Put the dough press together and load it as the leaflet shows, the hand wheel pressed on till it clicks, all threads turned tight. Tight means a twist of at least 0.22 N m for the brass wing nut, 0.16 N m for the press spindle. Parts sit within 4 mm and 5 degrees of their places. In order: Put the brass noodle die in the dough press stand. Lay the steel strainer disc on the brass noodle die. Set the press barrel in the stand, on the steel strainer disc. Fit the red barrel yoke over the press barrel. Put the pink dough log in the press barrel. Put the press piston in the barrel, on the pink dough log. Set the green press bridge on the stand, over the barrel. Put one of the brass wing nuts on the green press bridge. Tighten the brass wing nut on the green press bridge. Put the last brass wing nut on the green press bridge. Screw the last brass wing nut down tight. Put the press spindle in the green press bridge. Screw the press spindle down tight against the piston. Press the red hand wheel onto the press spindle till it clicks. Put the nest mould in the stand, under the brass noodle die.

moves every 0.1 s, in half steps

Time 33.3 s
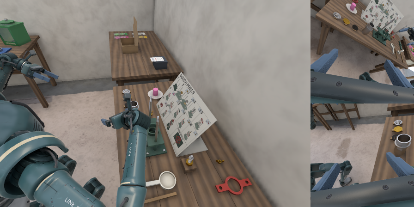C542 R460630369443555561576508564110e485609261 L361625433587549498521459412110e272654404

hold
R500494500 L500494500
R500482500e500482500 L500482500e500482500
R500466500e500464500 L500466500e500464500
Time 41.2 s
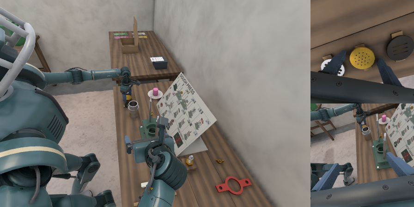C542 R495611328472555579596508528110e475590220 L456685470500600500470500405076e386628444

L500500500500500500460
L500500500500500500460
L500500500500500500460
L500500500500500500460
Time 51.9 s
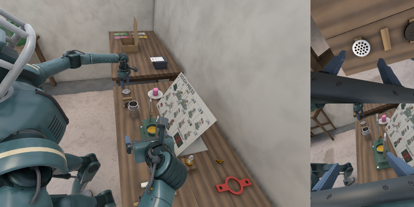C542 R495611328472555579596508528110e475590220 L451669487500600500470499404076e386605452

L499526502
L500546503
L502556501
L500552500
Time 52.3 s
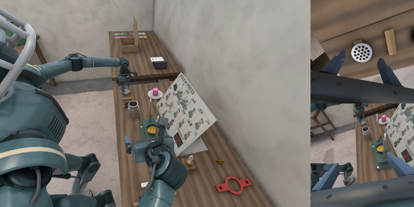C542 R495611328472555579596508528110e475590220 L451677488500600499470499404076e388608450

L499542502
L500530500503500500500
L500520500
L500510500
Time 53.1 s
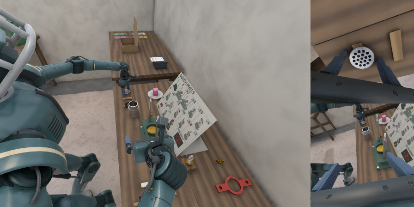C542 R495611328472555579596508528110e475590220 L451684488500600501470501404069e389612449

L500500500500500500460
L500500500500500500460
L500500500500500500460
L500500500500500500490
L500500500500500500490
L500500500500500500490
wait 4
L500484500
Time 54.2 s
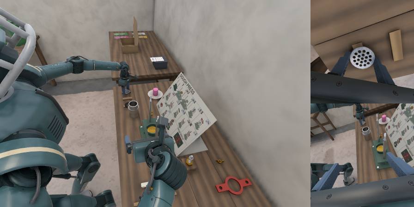C542 R495611328472555579596508528110e475590220 L451684488500600501470501404056e389612449

L498462499
L491430499500502500500
L484406495500506500500
L476394492500510500500
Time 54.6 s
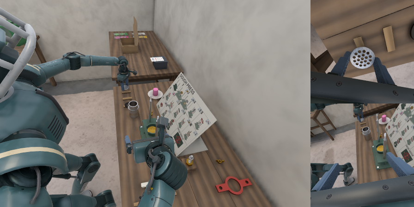C542 R495611328472555579596508528110e475590220 L449671487500600501469501405056e383606452

L473392490498512499500
L473392490497512500500
L473394490499512502500
L475392487502512501500
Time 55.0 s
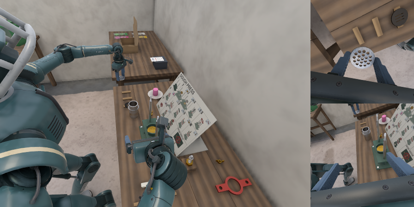C542 R495611329472555579596508528110e475590220 L443649485500600500460500408056e375597454

L478394479500514500500e472458502
L485398467499514502500e484458501
L495404452499514502500
L509420433500516500500
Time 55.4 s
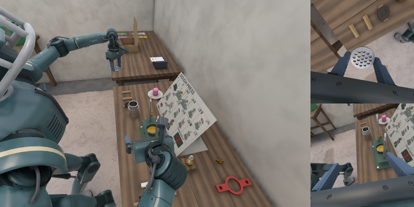C542 R495611329472555579596508528110e475590220 L440628478500600501451500413056e370589455

L521434419500516500500
L534456409500516500500
L542474402500514500500
L547488398497514500500
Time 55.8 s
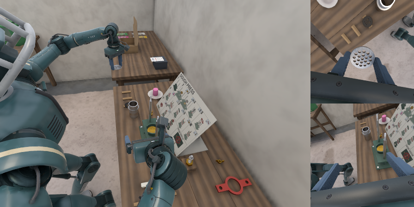C542 R495611328472555579596508528110e475590220 L446617459500600501442501419056e375585454

L547496401497512500500e546484491
L550500400498512499500e547470487
L549500402500512500500
L549500402500512500500
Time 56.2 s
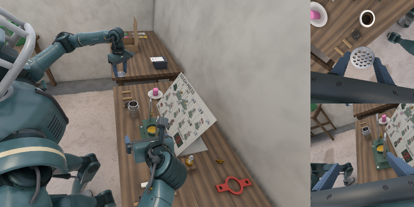C542 R495611328472555578596508528110e475590220 L455617441500600501435501424056e385581451

L549500402498512499500
L550500400498512499500
L550498400500512500500
L550498400500512500500
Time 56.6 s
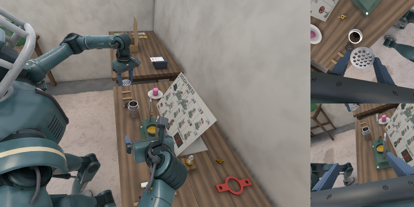C542 R495611328472555579596508528110e475590220 L467617418500600501428500430056e400580446

L550498400498512499500
L549500402498512499500
L549502402500512500500
L552506402501512498500
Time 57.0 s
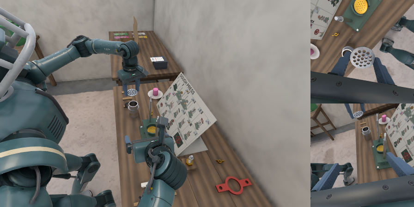C542 R495611329472555579596508528110e475590220 L477617397500600501422500437056e415578435

L554512405500512497500
L557532418498514499500
L559554436500516500500
L558576461500516500500
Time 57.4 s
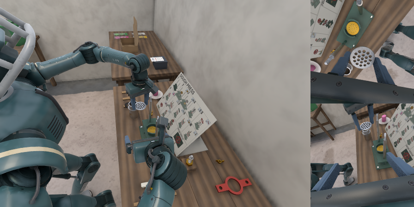C542 R495611328472555579596508528110e475590220 L488622381500600501417500444056e429581421

L553590484498514499500
L549598504498512499500
L545598516501512498500
L540594517501512498500
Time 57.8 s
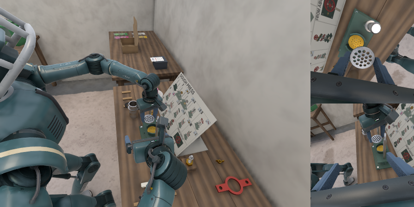C542 R495611329472555579596508528110e475590220 L500643379500600501412500453056e434591413

L534584515501510498500
L520562510
L508540506500502500500
L502518504
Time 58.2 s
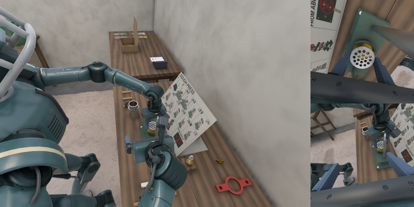C542 R495611328472555579596508528110e475590220 L505656381500600501410501457056e436598409

hold
hold
hold
L498512499
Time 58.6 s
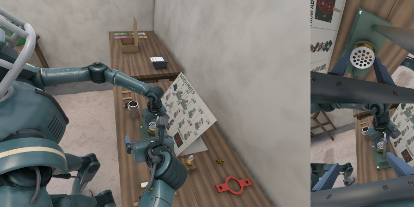C542 R495611328472555579596508528110e475590220 L505657381500600501409501458056e436598409

L497524498
L497530498
L500526500
L500522500
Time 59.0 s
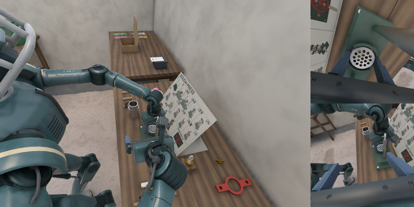C542 R495611328472555579596508528110e475590220 L505663381500600501409500458056e436601409

L500514500
L500506500
hold
hold
L500500500500500500514
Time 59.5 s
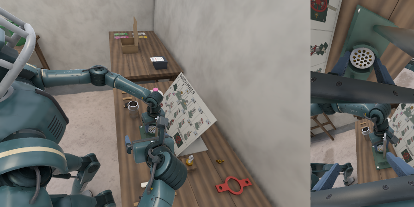C542 R495611328472555579596508528110e475590220 L505665381500600501409501458056e436602409

hold
hold
hold
L500490500
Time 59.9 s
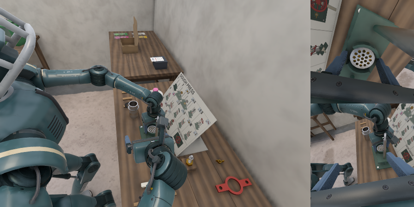C542 R495611328472555579596508528110e475590220 L505665381500600501409501458070e436602409

L500474500
L502446501498496499519
L502418501498490496500
L502400501497486493500
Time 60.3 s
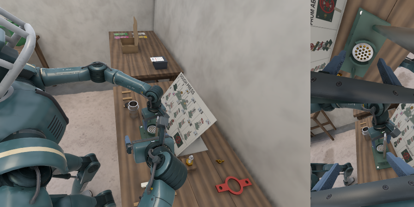C542 R495611328472555579596508528110e475590220 L505654381502600500411502455080e436596411

L501392498496484495500
L503388500496482495500
L503390500496482495500
L497392508496480492500
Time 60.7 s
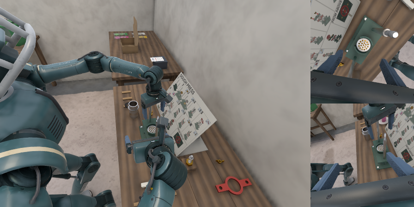C542 R495611328472555579596508528110e475590220 L505634381506600499416504445089e434585413

L490394517496480492500
L477404535494478491500
L461424553493476493500
L447446573493476493500
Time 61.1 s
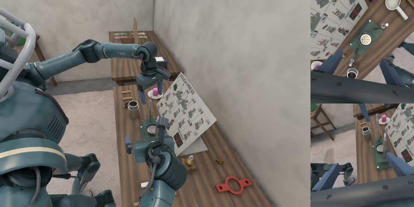C542 R495611328472555579596508528110e475590220 L500611387513599496428507431089e428576421

L440470583493480493500
L436492585492480494500
L435510586494480495500
L439530581494480495500
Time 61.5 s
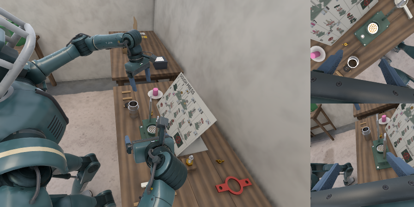C542 R495611328472555579596508528110e475590220 L487608405519598493439506421089e411577438

L443548575492480494500
L451568564492480494500e418542552
L460584552492482494500e426546540
L468596541491482496500e436550530
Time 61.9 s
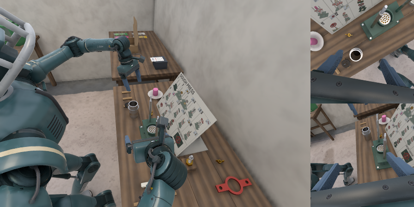C542 R495611328472555579596508528110e475590220 L476621418525596491452504413089e395586449

L475600534491482496500e448550521
L479598529494484495500
L481592523494486495500
L487574515495490496500
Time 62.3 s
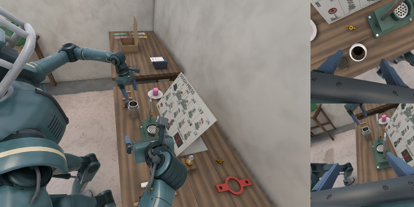C542 R495611328472555579596508528110e475590220 L472642425530595489463501407089e384596453

L493552507
L499528502
hold
hold
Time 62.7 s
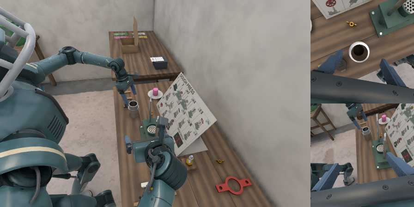C542 R495611328472555579596508528110e475590220 L471649426531594488464500407089e382600453

hold
L503512502
L505528504
L508546503
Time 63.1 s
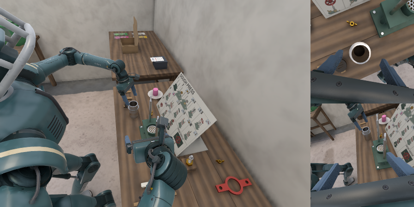C542 R495611328472555579596508528110e475590220 L472653426531595488464500407089e383601453

L510554503
L509552501
L508542499
L507530497
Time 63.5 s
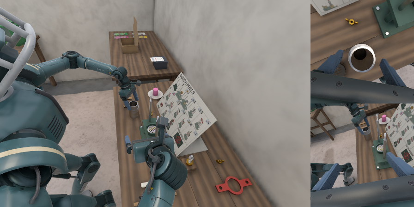C542 R495611328472555579596508528110e475590220 L474663426530595488464500407089e384605452

L504522498
hold
hold
L500500500
L500500500500500500460
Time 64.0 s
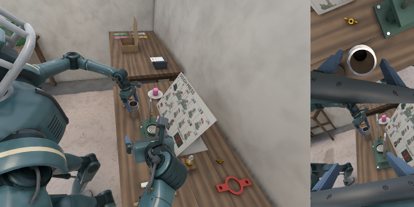C542 R495611328472555579596508528110e475590220 L474665426530595489464500407089e385606451

L500500500500500500460
L500500500500500500460
L500500500500500500460
L500500500500500500460
